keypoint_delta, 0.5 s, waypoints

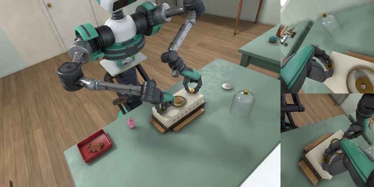R 9 583 553, -2 100 0, 55 1 83, 16, tips 15 31 124, 24 62 126, 6 62 125, -10 40 62, -21 40 56. L 172 582 665, 0 100 0, -100 0 7, 17, tips 15 -30 124, 24 -63 126, 6 -60 125, -10 -40 64, -21 -39 58. Base. Camera 674, -11 64 76, 99 16 0

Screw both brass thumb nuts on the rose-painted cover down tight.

R500500500500500530502499471t502517495i498490497m500492497r500501496l500500497 L501500499524500514473500483t501483495i499511497m500509496r500500494l501499496 B500500500
